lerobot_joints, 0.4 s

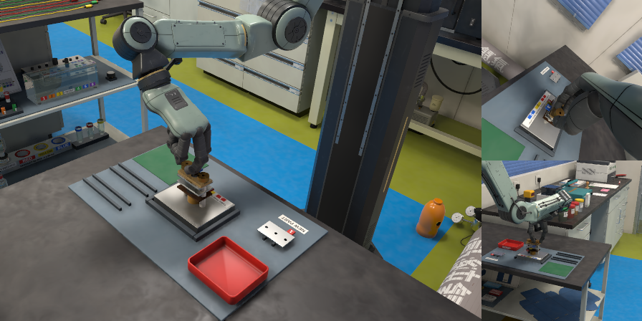R joints 14 25 72 36 -108 -103, 581 -16 115, 0 0 -100, -11 99 0, 15, tips 20 37 148, 31 71 150, 7 72 149, -13 52 68. Torso joints 762. Base. Camera 1066 584 641, -61 -57 -56, -71 70 8
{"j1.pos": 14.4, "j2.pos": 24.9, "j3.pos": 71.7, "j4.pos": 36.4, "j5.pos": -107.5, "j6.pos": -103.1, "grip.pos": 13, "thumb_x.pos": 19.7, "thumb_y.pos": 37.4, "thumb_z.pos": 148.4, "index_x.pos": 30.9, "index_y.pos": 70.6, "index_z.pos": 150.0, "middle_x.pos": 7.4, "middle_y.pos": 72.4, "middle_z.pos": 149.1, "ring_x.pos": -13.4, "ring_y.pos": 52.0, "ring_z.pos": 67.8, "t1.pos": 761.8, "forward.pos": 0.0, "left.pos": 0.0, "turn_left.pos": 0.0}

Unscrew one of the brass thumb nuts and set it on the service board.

{"j1.pos": 13.6, "j2.pos": 26.7, "j3.pos": 69.1, "j4.pos": 35.5, "j5.pos": -110.1, "j6.pos": -107.8, "grip.pos": 0, "thumb_x.pos": 21.9, "thumb_y.pos": 49.4, "thumb_z.pos": 145.1, "index_x.pos": 29.8, "index_y.pos": 65.4, "index_z.pos": 147.8, "middle_x.pos": 7.4, "middle_y.pos": 68.1, "middle_z.pos": 147.3, "ring_x.pos": -13.4, "ring_y.pos": 51.4, "ring_z.pos": 67.7, "t1.pos": 762.0, "forward.pos": 0.0, "left.pos": 0.0, "turn_left.pos": 0.0}
